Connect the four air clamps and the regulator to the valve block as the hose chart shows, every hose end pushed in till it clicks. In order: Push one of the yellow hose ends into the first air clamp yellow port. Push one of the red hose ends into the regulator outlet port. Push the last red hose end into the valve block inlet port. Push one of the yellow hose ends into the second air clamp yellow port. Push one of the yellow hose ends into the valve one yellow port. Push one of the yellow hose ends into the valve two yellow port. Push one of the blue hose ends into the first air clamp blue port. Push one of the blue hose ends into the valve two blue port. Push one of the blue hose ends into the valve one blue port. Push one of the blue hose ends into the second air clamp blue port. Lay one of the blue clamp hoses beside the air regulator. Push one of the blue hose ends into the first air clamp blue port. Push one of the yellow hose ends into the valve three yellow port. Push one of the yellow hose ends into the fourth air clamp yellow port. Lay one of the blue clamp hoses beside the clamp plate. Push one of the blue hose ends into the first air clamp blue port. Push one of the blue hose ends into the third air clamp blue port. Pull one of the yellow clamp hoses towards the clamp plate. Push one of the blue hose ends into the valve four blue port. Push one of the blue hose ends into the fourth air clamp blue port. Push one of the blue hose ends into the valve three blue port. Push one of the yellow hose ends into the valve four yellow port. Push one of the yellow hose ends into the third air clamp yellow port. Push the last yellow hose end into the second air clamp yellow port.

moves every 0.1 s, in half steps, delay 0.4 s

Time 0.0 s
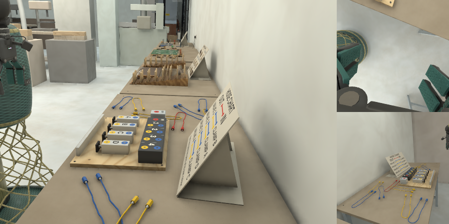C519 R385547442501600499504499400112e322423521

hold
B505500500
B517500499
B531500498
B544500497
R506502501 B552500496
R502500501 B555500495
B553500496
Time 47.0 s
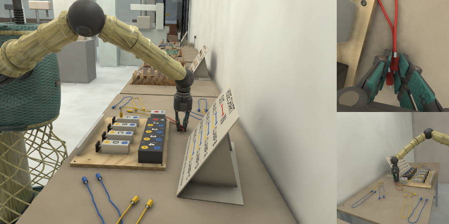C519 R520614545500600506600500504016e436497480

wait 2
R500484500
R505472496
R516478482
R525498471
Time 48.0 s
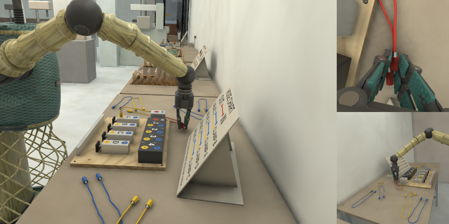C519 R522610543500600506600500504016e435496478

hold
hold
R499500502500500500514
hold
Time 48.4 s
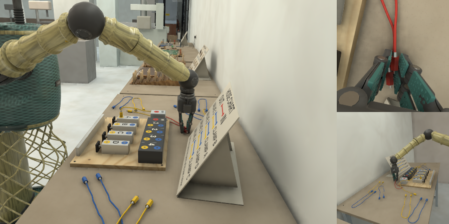C519 R524614541499600506600500504016e437499478

hold
hold
hold
R500492500e499502495
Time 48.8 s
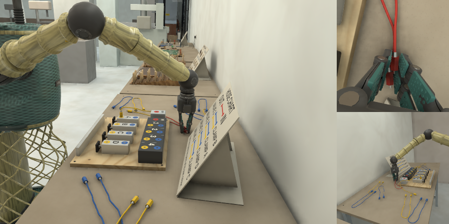C519 R524614541500600506600500504020e437499478

R500482500e495498492
R500466500
R499450502500500500524
R499450502
R500464500
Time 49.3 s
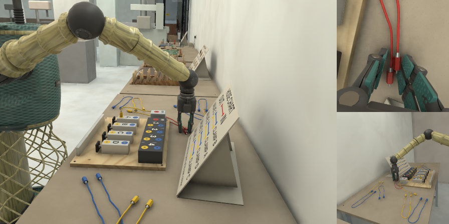C519 R524613541499600506600500504030e436499477

R500482500
hold
hold
hold
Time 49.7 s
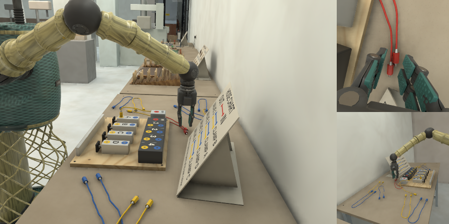C519 R524605541500600506600500504042e434495477

hold
R502512501500490500482
R501524503500480500500
R501536503500474500500
R500542504500472500500e515536495
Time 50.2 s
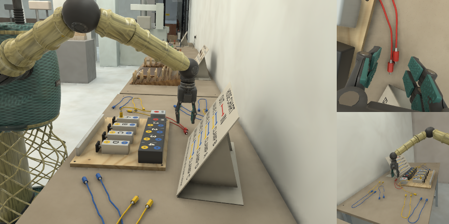C519 R524603541499600506600500504054e433494477

R501536503500480500500
R500528500
R499516502
R499510502500500500471
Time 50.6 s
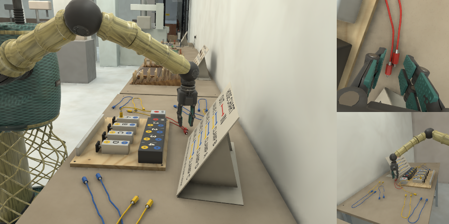C519 R524608541498600506598500519036e436500477

R497506501
hold
R496502500
hold
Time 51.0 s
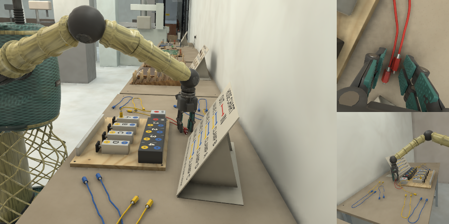C519 R524614541498600506597500525036e437502477

hold
hold
hold
hold
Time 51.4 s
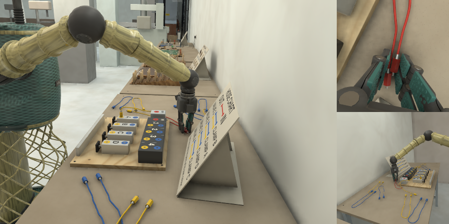C519 R524614541498600506597500525020e437502476

hold
R498486499
R495474497
R485472486
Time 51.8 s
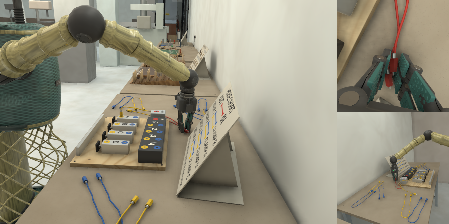C519 R524614541498600506597500525018e437502476

R472482473
R468498469
R471512471
R483522485
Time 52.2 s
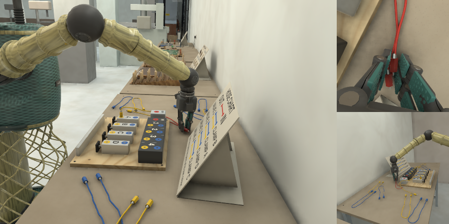C519 R523612541498600506597501525018e436501476

R495522497
R499514502e504510498
R500504500
hold
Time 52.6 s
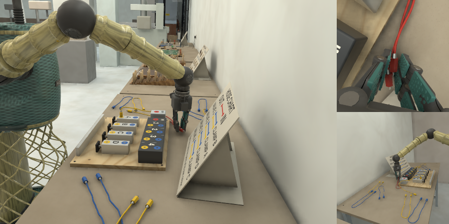C519 R517611535498600506597500525018e431498470

hold
hold
R499500502498500499512
hold
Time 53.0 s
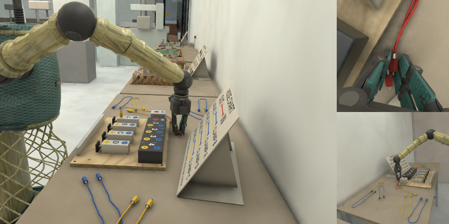C519 R516614534498600506597501525018e432500469

hold
hold
R500496500
R500488500
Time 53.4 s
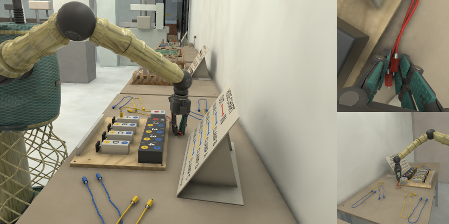C519 R516614534498600506597500525025e432500469

R500474500
R499456502
R499450502500500500524
R499458502
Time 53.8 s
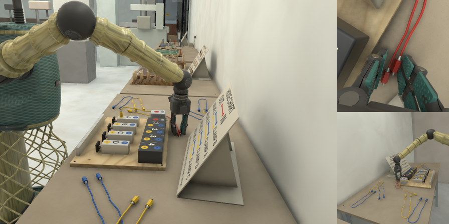C519 R516614534498600506597500525030e432499469

R500474500
R500488500e497502493
Re499506495
hold
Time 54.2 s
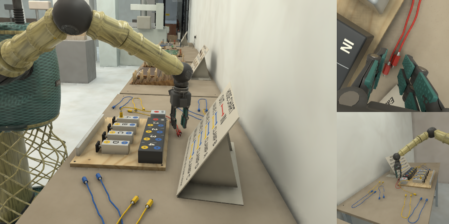C519 R516605534499600506597500525040e429495469

hold
hold
hold
R499512502500502500482
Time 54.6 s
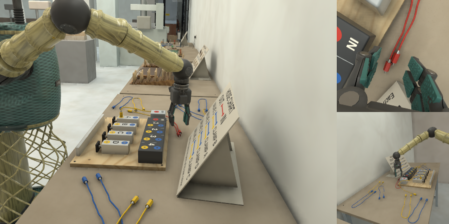C519 R516603534498600506597500525054e428495468

R499524502500504500500
R499536502500506500500
R497542501500508500500
R497538501
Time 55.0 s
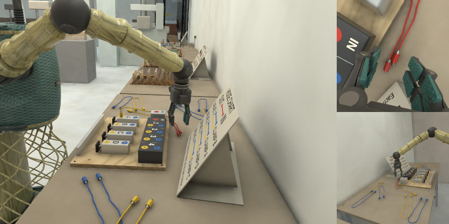C519 R516603534498600506597500525054e428495468

R499526502
R499516502
R500512500500500500471
R498506499
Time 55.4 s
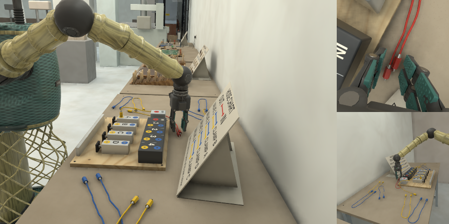C519 R516611534498600506598501521036e430497469

R497502501
hold
R497502501
hold
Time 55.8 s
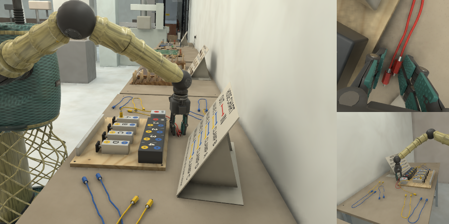C519 R516614534498600506598500520027e432499470

hold
R497502501
hold
hold
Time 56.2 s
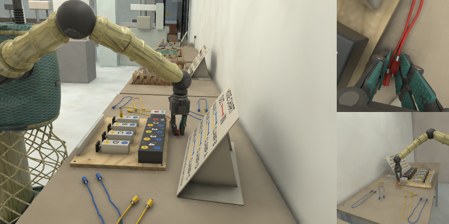C519 R516614534499600506598500520021e431498470

R497502501502500501517
hold
hold
hold
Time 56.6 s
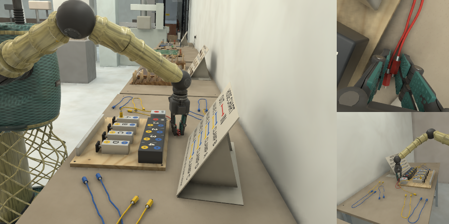C519 R516614534499600506598500520021e431498470

hold
R500494500
R500486500
R500468500e491490495
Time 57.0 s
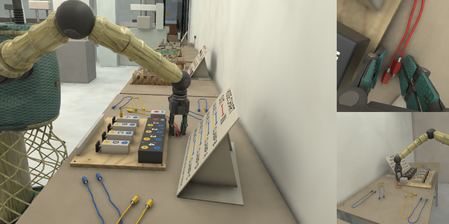C519 R515614534499600506598500520038e431498469

R499450502500500500516e486482492
R499448502e487480494
R499462502e489484498
R502482501e496494500
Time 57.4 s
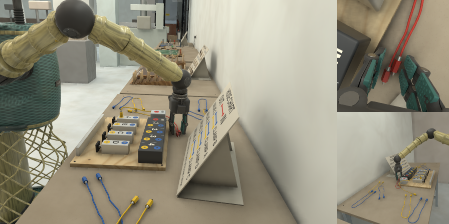C519 R516613534498600506598500520038e431498469

hold
R500498500
hold
hold
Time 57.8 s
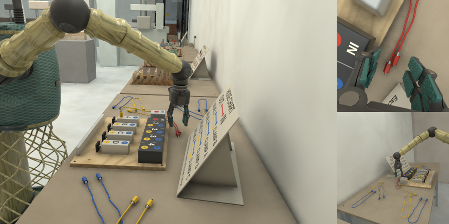C519 R515603534499600506598500520054e428494468

hold
R501508487498502499474
R502516471496504500500
R504522455494506499500
R504528451492506498500
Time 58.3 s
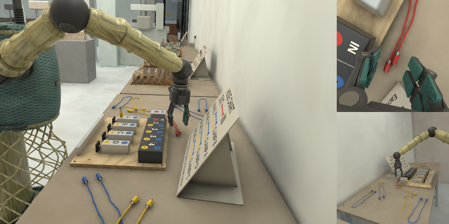C519 R516603534498600506598500520054e428494468

R502532459494504499500
R501534472496502500500e504516493
R501528487e507516497
R499522497e507512500
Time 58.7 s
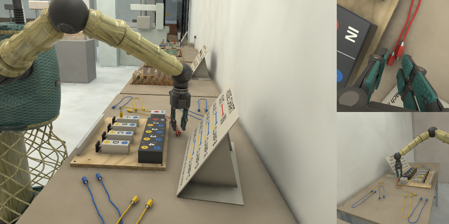C519 R516607527499600503599500517028e427494467

R499512502
hold
hold
R500500500500500500480
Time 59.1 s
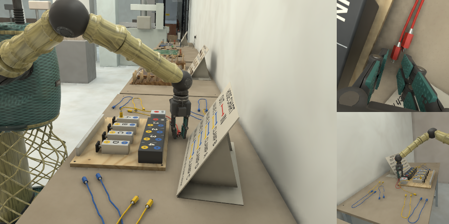C519 R517613522500600501599500516028e428497465

hold
hold
R499498502
hold
hold
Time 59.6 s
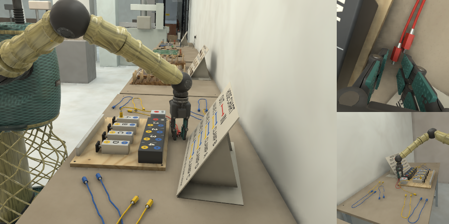C519 R517615522500600500599500516026e428498465

hold
R500486500
R501472503
R502466520500496500500
R505470538500492500500
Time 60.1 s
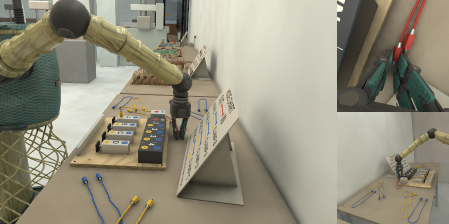C519 R517615522500600500599500516013e428498465

R510480553500488500500
R516490562500484500500e525504536
R526498553500480500500e529514537
R539504543500476500500e532522536
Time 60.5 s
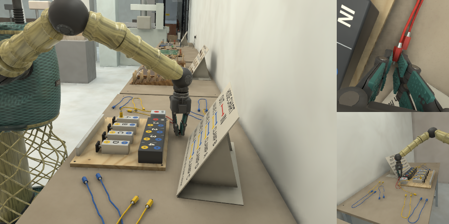C519 R517609524500600501598500518013e428495466

R546506533500474500500e532528531
R546508528500474500500e531530530
R540516520501480498500e525528525
R528524515501484498500e521528520
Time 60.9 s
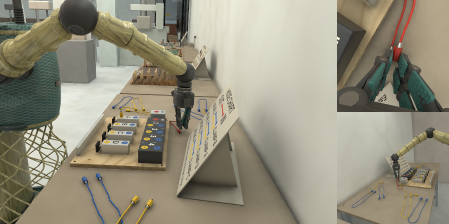C519 R522607536499600500595501530013e432496473

R515528507e513520510
R506522501499498497516e508514502
R500512500e503506499
R499504502500500500500
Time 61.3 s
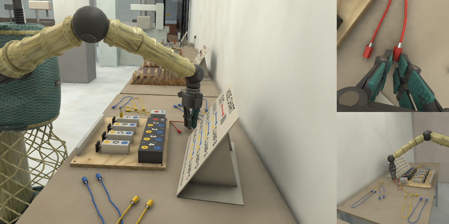C519 R531610541499600500589501546013e439502480

hold
R499496502
R499480502
R497464505500500500520
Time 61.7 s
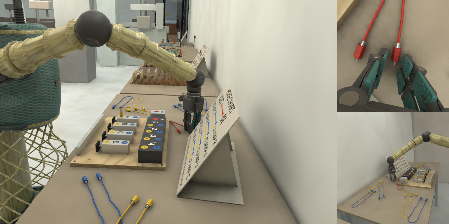C519 R532614541500600500588500548030e441505482

R484456526503500502500
R475458545507500504500
R471466551507500504500
R477478542505500503500
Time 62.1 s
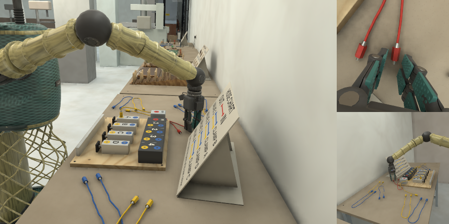C519 R532612542500600500587500548030e441505482

R485490524
R495496509502500501500
hold
hold
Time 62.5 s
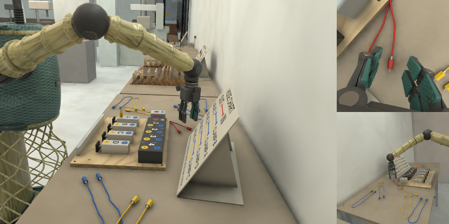C519 R527603551497600505587500548049e439499483

R501500498500492500504e501510491
R499500497500482500500
R498500496500480500500
R498502496500480500500
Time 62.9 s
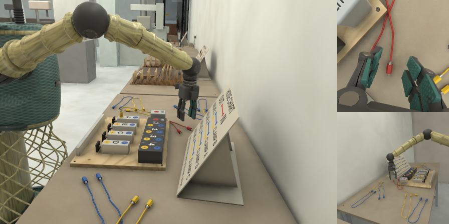C519 R526603552497600505587500548049e439499483

hold
R498500499500496500500
hold
hold
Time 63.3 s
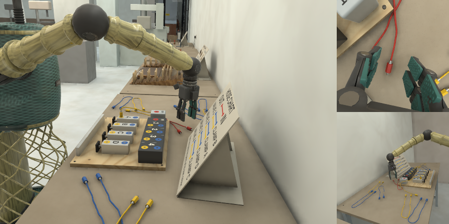C519 R526603552496600505581500558054e439500482

R500510500500500500476
R500522500
R500536500
R500540500
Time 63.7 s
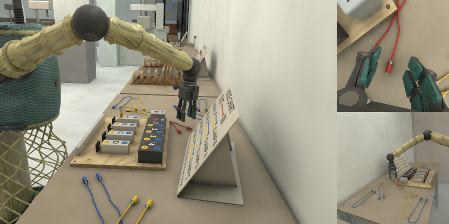C519 R526603551496600505579500561054e439501481

R499534502
R499524502
R499516502
R499510502
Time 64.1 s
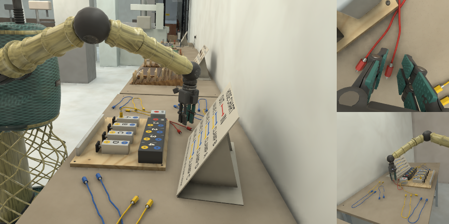C519 R526609551496600505579500562029e440503481

R499504502
hold
hold
R500500500500500500478
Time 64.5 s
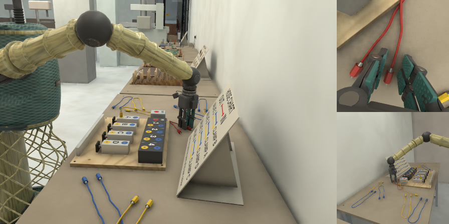C519 R526614551496600505579500561030e441505482

hold
hold
hold
hold
hold
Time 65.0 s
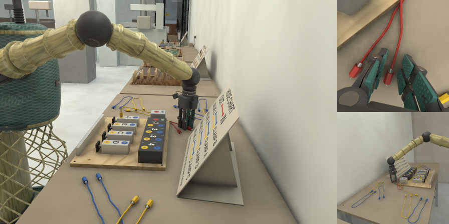C519 R526614551496600505579500561028e441505482

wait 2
R499486502e496498495
R494468506502504501500e493490493
R479438522505518503500e484470492
R462418540509532505500e476454490
R447420552519544511500
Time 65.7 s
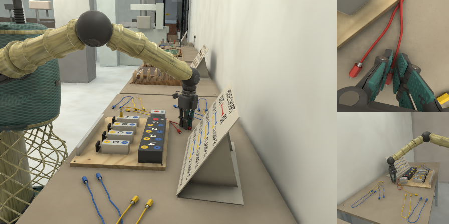C519 R526614551496600505579500561013e441505482

R441438558533550515500
R444464553543552517500
R446484547548550513500
R440496552549544509500
